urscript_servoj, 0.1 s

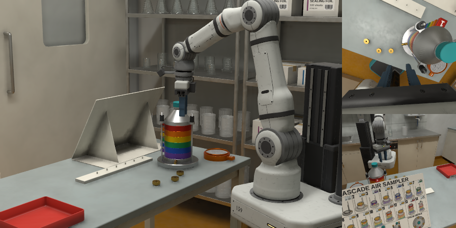R joints 80 8 109 1 63 -39, 137 -436 231, 1 0 -100, -67 -74 -1, 33. Torso joints 430. Base. Camera 1144 1181 621, -50 -84 -20, -86 51 0
servoj([1.4028, 0.1467, 1.9001, 0.0151, 1.0928, -0.6779])
rq_move(178)
set_torso([0.430])
set_base([0.000, 0.000, 0.0000])

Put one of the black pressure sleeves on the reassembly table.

servoj([1.4992, 0.1765, 1.8134, 0.0068, 1.1526, -0.4473])
set_base([0.000, 0.000, -0.0001])
